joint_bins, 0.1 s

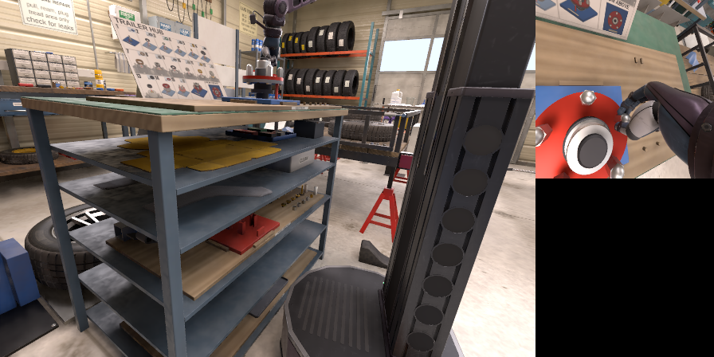R joints 67 49 -104 98 53 -69 120, 447 -221 979, -19 31 -93, 51 -78 -36, 13, tips 11 26 104, 19 49 103, 6 55 105, -8 36 47, -18 35 43. Torso joints 894. Base. Camera 126 707 891, 29 -91 -30, -95 -32 5

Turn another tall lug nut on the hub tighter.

128 128 128 128 128 128 128 47 128 126 128 128 130 128 128 130 128 128 128 128 128 128 128 128 128 128 128
